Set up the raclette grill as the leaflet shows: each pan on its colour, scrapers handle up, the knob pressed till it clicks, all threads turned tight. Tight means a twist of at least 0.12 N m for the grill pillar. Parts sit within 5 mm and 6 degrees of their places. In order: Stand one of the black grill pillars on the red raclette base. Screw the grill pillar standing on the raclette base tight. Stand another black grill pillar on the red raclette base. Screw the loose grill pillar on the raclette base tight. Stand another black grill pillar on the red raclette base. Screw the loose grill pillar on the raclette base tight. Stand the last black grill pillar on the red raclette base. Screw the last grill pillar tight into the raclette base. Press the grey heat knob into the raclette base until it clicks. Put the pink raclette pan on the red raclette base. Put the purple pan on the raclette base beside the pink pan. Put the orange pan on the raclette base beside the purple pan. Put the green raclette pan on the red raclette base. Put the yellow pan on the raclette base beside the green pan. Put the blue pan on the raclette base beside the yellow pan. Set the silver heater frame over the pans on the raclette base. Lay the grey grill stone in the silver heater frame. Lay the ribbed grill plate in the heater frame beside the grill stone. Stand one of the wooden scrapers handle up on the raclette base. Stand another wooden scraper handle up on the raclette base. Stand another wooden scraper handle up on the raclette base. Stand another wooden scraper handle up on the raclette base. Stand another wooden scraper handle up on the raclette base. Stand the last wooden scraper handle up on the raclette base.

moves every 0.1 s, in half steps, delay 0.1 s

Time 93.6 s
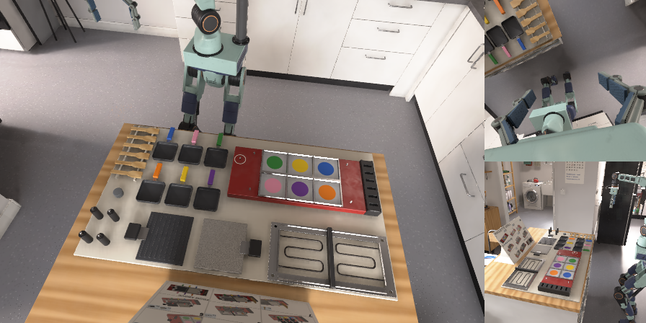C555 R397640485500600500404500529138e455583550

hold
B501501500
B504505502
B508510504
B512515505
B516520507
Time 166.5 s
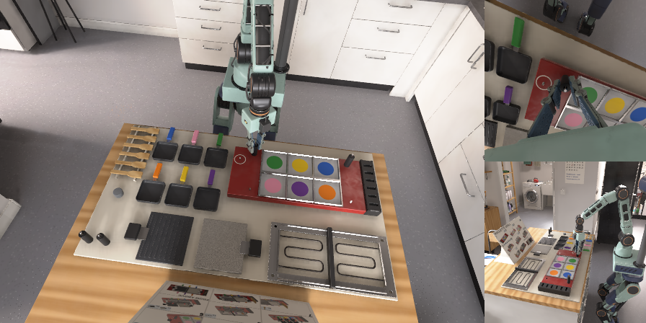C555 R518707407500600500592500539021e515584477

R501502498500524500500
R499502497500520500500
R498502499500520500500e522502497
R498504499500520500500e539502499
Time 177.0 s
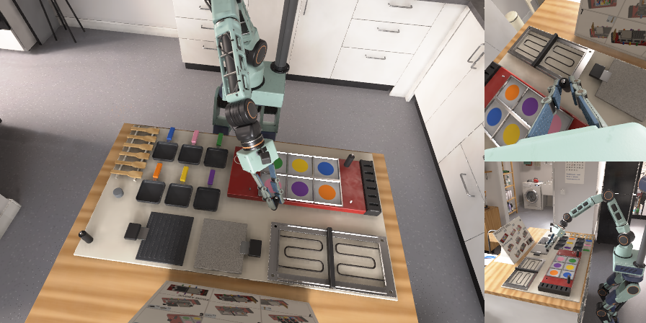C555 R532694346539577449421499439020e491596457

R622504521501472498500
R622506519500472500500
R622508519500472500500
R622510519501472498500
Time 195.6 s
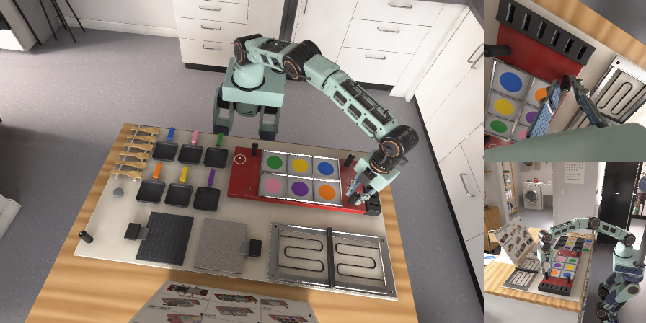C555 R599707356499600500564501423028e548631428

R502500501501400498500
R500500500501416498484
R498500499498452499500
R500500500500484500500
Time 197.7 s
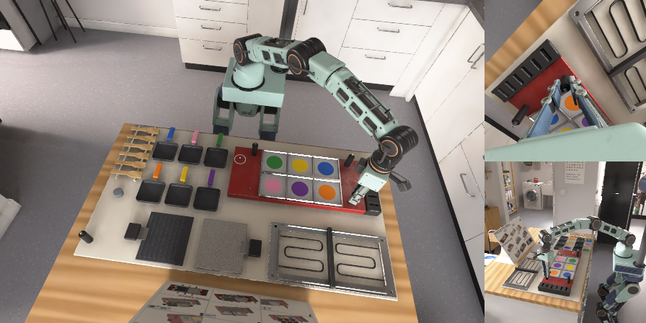C555 R599707356500600500440500420020e551630430

R499500502502610501500
R499500502502612501500
R499500502502612501500
R499502502499612502500
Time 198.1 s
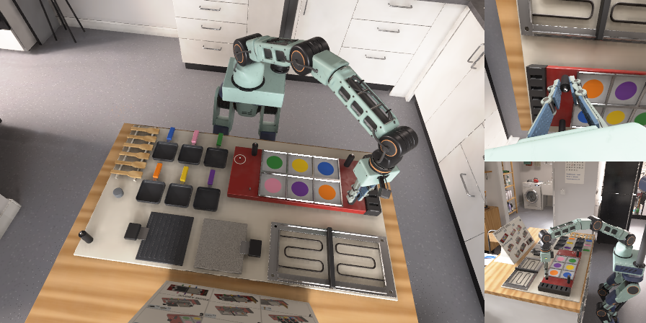C555 R599707356500600500400500492020e554630431

R499502502499612502500
R499502502502612501500
R499502502502612501500
R501502503501610503500
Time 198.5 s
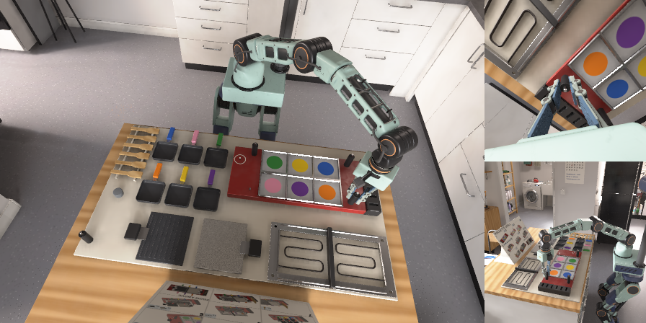C555 R599707356500600500428500570020e556630433

R501502503501612503500
R501502503502610501500
R500502500500600500500
R500502500501584503500
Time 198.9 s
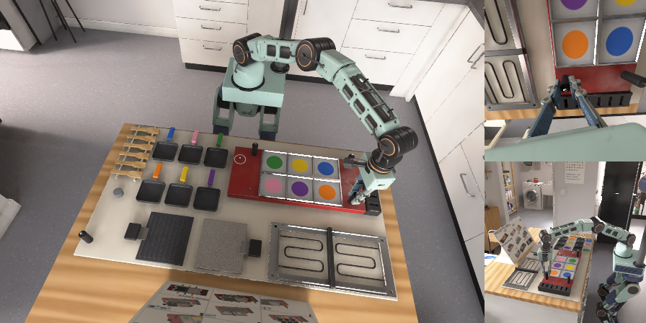C555 R598707356500600500504500600020e559630434

R500502500502548501500
R500502500500516500500
hold
hold
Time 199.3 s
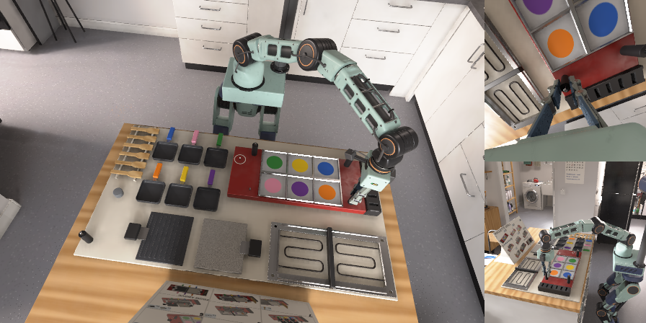C555 R599707356499600500533500594020e560631435

R500502500500500500510
R500502500500500500508
hold
hold
R500498500500480500500
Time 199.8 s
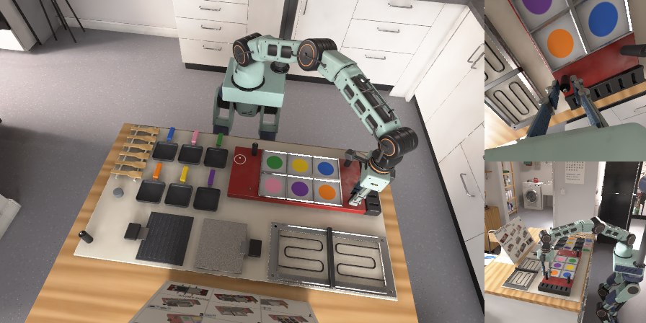C555 R599707356499600500533500594028e560631435

R500498500500448500500
R500500500500422500500
R500500500500404500500
R500500500501396498500
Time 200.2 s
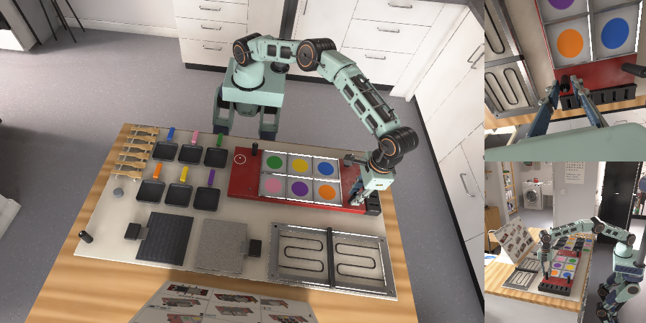C555 R599707357499600500499500600028e559630434

R500498500501394498500
R500500500500394500500
R500500500500392500500
R500500500501392498500
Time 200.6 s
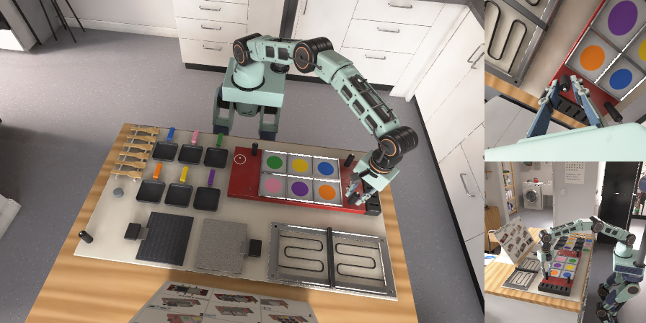C555 R599707356499600500427499569028e557630433

R500500500501392498500
R500500500500394500500
R500500500500392500500
R500500500500392500500
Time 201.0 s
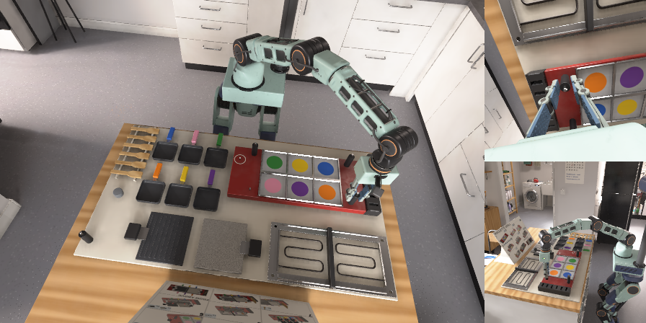C555 R599707357500600500400500503028e554630432

R500500500500394500500
R500500500500394500500
R500500500501394498500
R500500500501392498500
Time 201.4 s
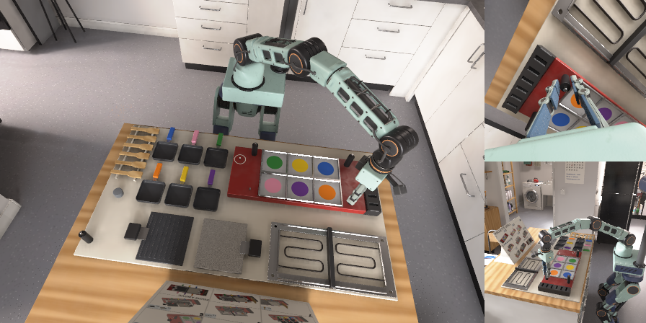C555 R599707356499600500436499423028e552630430

R498500499500392500500
R500500500500392500500
R500500500500392500500
R500500500501392498500
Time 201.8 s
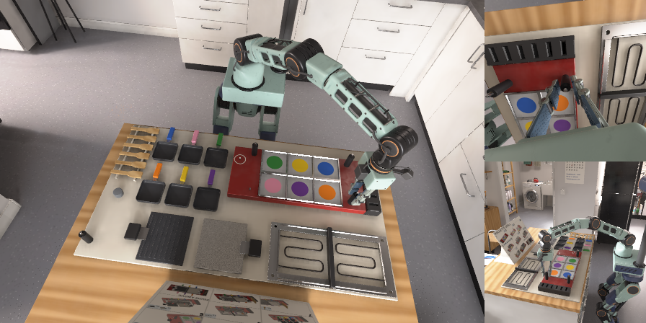C555 R599707356499600500514500401029e549631428

R502500501501394498500
R500500500500400500500
R500500500500410500500
R500500500498434499484
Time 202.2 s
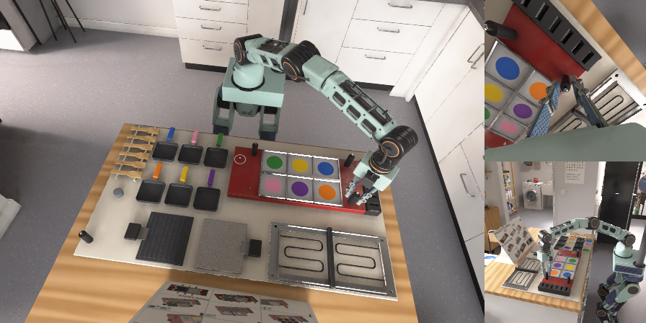C555 R599707356499600501581501441028e547632427

R500500500498470499500
R500498500500494500500
R500500500
hold
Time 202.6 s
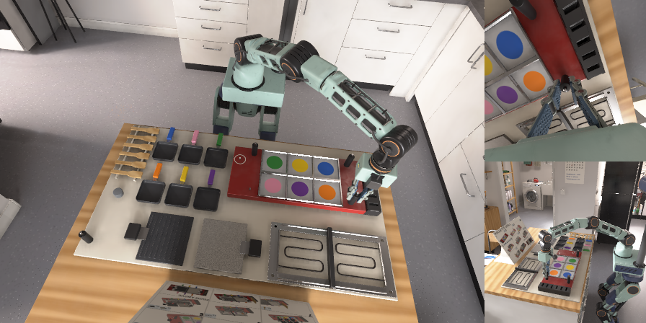C555 R599707356499600500595501467021e547632427

hold
hold
R500500500500500500490
hold
hold
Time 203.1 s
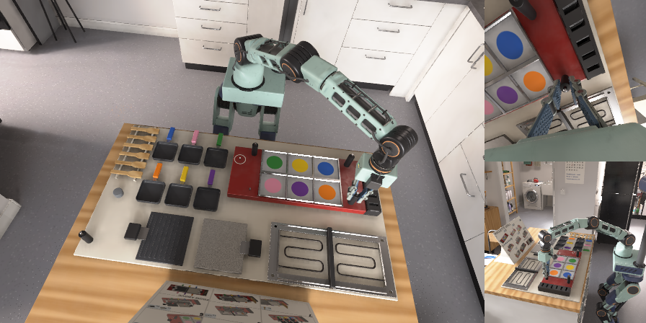C555 R599707356499600500594501467020e547632427

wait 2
R500500500500534500500
R500500500500570500500
R500500500500592500500
R500500500500602500500
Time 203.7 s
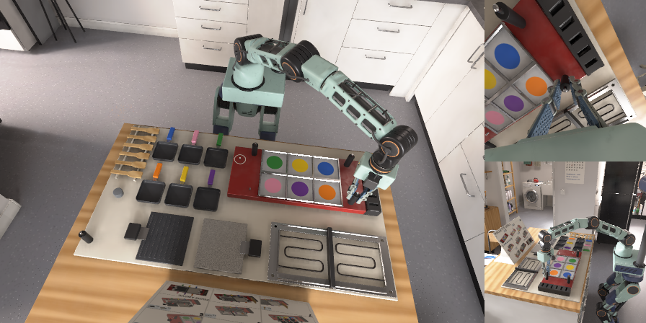C555 R599707356500600500583500444020e547631427

R500500500500606500500
R500500500502606501500
R500500500502606501500
R499500502499608502500
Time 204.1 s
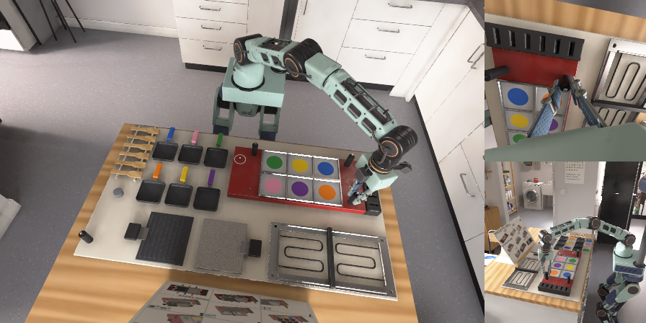C555 R599707356500600500518500402020e549631428

R499500502501608503500
R499502502502608501500
R499502502500606500500
R499502502502608501500
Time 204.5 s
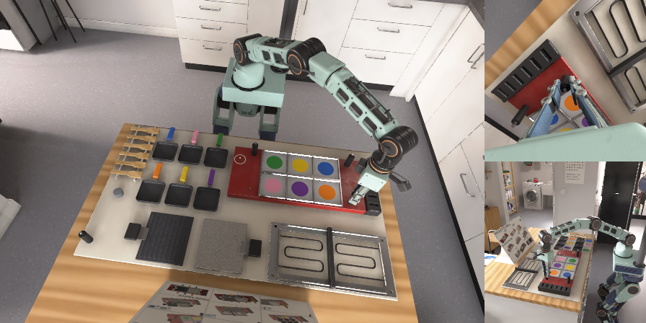C555 R599707356500600500441500420020e552630430

R499502502502606501500
R499502502501608503500
R499502502501608503500
R499502502502608501500
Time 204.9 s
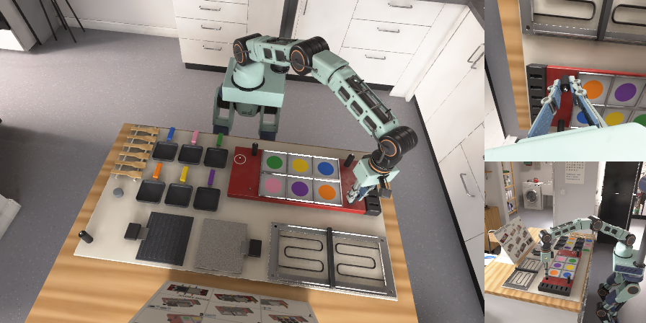C555 R599707356500600500401500489020e554630432

R499502502500608500500
R499502502499608502500
R499502502501608503500
R499502502502608501500
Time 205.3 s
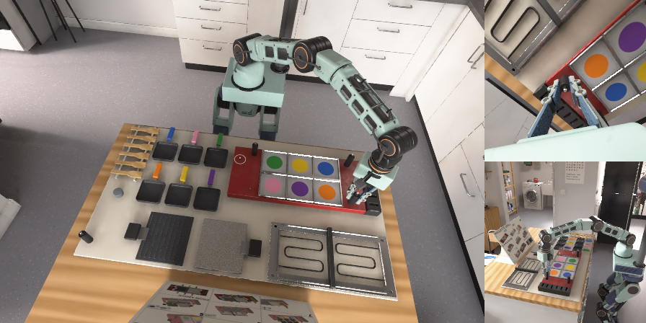C555 R599707356500600500424500565020e556630433

R499502502501608503500
R502502501501604503500
R500502500501596503500
R500502500500582500500
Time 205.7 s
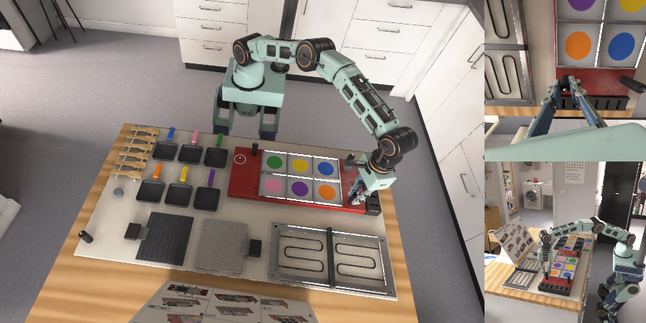C555 R599707356499600500495500600021e559630434

R499502502500550500500
R499502502500518500500
hold
hold
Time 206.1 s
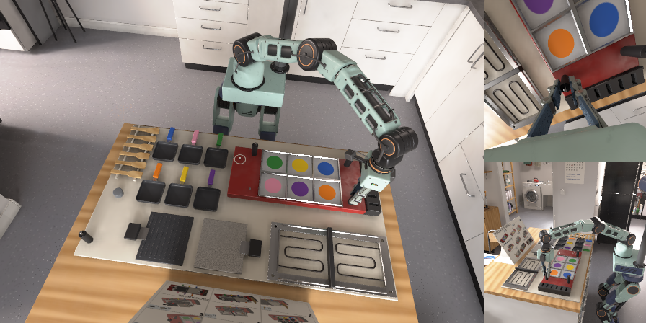C555 R599707356500600500533500595020e560630435

R500502500500502500515
hold
hold
R500498500500500500500
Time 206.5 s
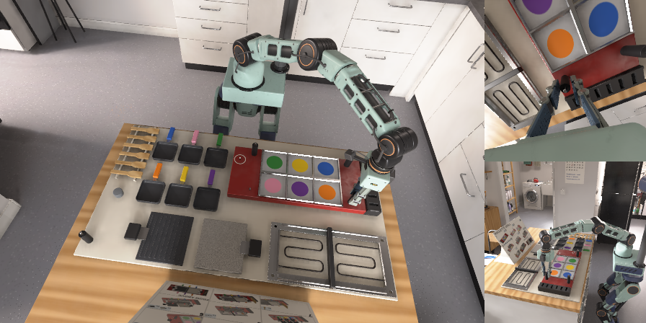C555 R599708356500600500533500594033e560631435

R500498500
hold
R501494498
R500486500
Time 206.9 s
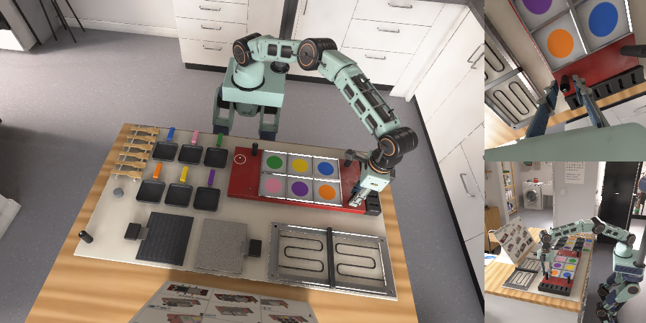C555 R599707356499600500533500594035e560630435

R500470500
R498450499
R488440498500498500500
R472442496501494503500
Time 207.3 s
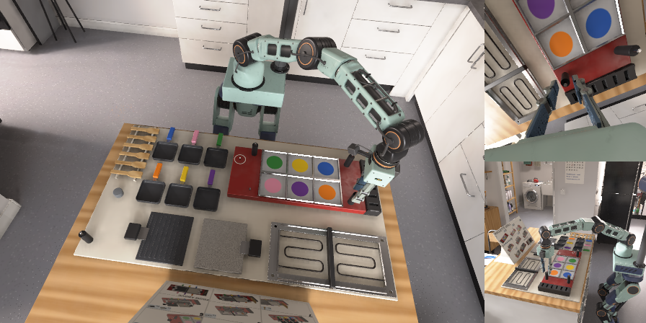C555 R598699356500600500533500594035e560630435

R448456492502490505506
R419476489504488508500
R397492485503484510500
R384502485502480511500
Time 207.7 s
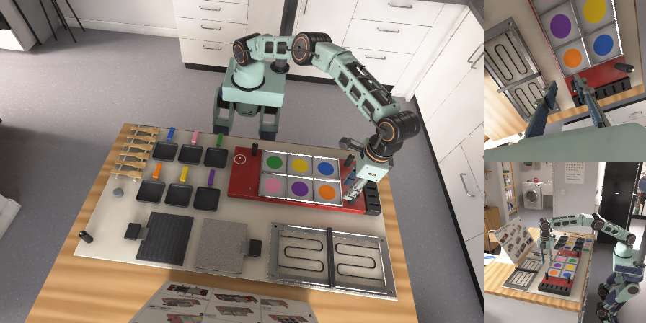C555 R584691354495600501525500597041e555626435

R380504486502480511500
R379504483502480511500
R377506483502480513500
R379506483500480513500
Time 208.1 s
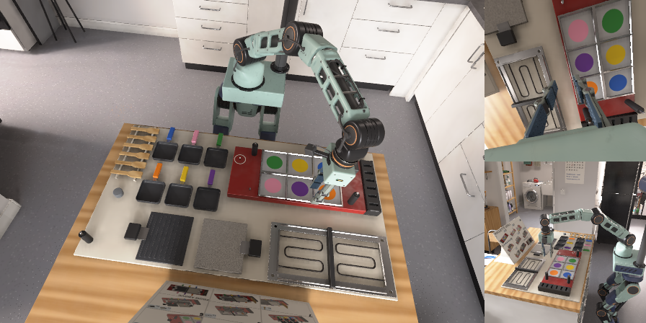C555 R558692351487599502510500600041e546619435

R378506485500478513500
R378506485500480513500
R379506483498480512500
R379506483498480512500
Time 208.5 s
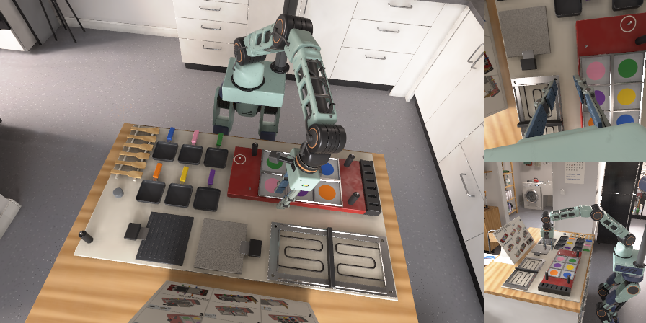C555 R531693348478598499494500600041e539615435

R379504483498480512500
R379504483498480512500
R377506483498480512500
R379506483498480512500
